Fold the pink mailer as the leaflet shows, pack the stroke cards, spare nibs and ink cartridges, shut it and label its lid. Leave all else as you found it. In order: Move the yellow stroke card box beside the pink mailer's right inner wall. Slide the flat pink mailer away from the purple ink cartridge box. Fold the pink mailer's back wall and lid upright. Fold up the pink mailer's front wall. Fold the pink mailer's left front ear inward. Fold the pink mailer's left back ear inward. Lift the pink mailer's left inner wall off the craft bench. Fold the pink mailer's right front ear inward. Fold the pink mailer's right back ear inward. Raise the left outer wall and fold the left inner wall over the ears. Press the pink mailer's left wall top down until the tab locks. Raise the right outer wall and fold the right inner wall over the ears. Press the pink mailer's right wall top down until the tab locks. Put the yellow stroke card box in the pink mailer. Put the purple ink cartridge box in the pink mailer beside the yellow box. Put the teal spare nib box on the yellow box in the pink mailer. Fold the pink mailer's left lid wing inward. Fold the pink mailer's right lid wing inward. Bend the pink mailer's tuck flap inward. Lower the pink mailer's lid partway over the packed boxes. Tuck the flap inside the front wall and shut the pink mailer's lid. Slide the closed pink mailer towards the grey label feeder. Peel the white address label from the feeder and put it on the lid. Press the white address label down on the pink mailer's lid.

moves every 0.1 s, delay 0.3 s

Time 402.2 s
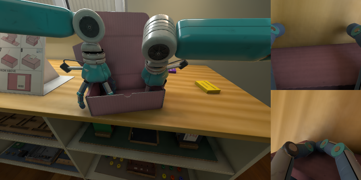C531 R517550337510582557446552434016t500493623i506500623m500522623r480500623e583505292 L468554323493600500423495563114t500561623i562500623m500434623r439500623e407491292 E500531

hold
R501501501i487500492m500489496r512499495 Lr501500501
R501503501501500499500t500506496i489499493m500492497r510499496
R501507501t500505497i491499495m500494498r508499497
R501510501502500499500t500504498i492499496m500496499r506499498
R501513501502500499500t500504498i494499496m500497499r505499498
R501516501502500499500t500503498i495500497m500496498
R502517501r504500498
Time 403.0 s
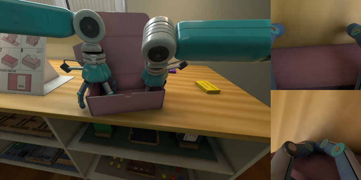C531 R517551337510581558446553435016t500492622i506500623m500522622r480500623e583505292 L468555323493600500422495563114t500561623i562500623m500434623r438500623e407492293 E500531

Rt500503499i495500498m500497499
Ri496500498r504500499
R502515501503500500500
hold
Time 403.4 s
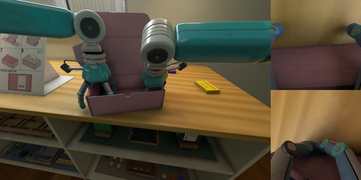C531 R517551338511581558446554435017t500492622i506500622m500522622r480500622e583506292 L468555323493600500422495563113t500561623i562500623m500434623r438500623e407492293 E500531

R502516501t500502499i497500499m500498500r503500499
R502518501t500501500i499500500m500499500r501500500
R502521501t500499500i501500500m500501500r499500500 Lm500522503
Rt500498500i502500500m500502500r498500500
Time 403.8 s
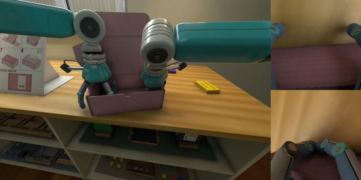C531 R517551338511581558446554435017t500492623i506500622m500523622r480500623e583506292 L468555323493600500422495563113t500561623i562500623m500434623r438500623e407492293 E500531

R502520502t500497500i503500500m500504500r496500500 L496512498498502507500r502500501
Rt500496500i504500500m500506501r495500500 L494502495498499510500
R502517502t500491500i510500500m500506501 L492489493499496512500
R502504501503500502500t500484500i521500500m500517501r489500500 L492475494502496508500m500515502
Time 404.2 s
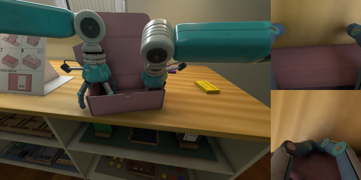C531 R517552338511582556446553434020t500490623i508500622m500523622r478500623e582506293 L468554323493600500422494562112t500561623i562500623m500436623r437500623e408492293 E500531

R501489499500500505500t500493500i511500500m500514502r497500500 L495462494505497502500t500497500i496500500m500504498r503500500
R501471492498499506500t500493500i510500501m500520502r495500501 L495456491507499496500t500489500i488500500m500501497r510500499
R501457482495499506500t500494500i507500501m500514501r496500500 L491455487508499493500t500488500i488500500m500498497r510500499
R505456477492500506500t500485500i514500501m500514500r487500500 L480464481507493493500t500490500i489500500m500499499r510500500
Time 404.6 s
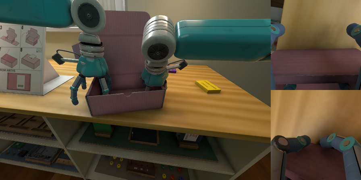C531 R518551337510584553445549432037t500478623i521500622m500528622r471500623e583505292 L465547319484599500419487558094t500561623i562500623m500454626r439500624e408488293 E500531

R512460479489501507500t500480500i520500500m500516500r480500500 L470474476504487494500i488500500m500512498r511500500
R525468481487506508500t500484500i517500500m500511500r485500500e527483497 L465480473503484494500t500503500i498500500m500499500r503500500
R536476483486512509500m500504500r494500500e537483492 L466484474502485495500t500501500i500500499m500497500r501500500
R541481484485514510500m500497500e540490486 L479490484501491497500i498500500m500498501r503500500
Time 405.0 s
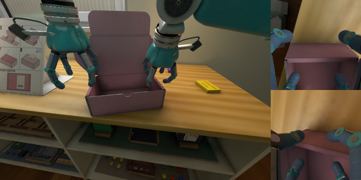C531 R520532328500591542441534427074t500463624i536500624m500550624r459500624e591498292 L457529311494599510412490547078t500548623i547500623m500456623r452500623e391478286 E500531

R540485486486513509500m500494500e537491484 L494497494t500497500i501500500m500497500r499500500
R525491492491508505500m500493500e524492489 Lt500497500r499500500
R508496497
hold
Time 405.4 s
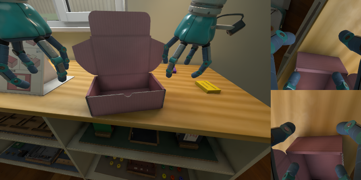C531 R535525321494597524426512433086t500454623i546500623m500553624r452500624e603493289 L448524304498599512406494534080t500549623i545500623m500456623r455500623e380475278 E500531

Rm500498500
hold
hold
R500499498 L500498499
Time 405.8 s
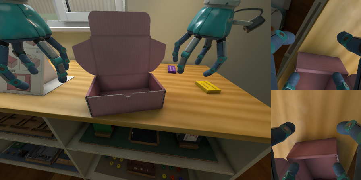C531 R539523320492598519423506436080t500454623i546500623m500548624r453500624e610491286 L448525304497599512406493534080t500547623i546500623m500453623r454500623e380475278 E500531

L500498498
R500499498
hold
hold
hold
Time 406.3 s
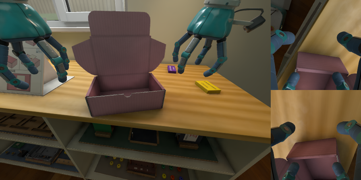C531 R539523320492598519423506436080t500454623i546500623m500547624r453500624e610491286 L448525304497599512406493534080t500547623i547500623m500453623r454500623e380475278 E500531

B502500505
B509500517
R500499500 B515501531
L499500501 B516501534
L499499500 B511502522
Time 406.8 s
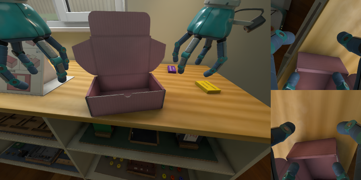C531 R539523319492598519423506436080t500454623i546500623m500547624r453500624e609491289 L448525304497599512406493534080t500547623i547500623m500453623r454500623e379475278 E500531

hold
hold
hold
L500500501
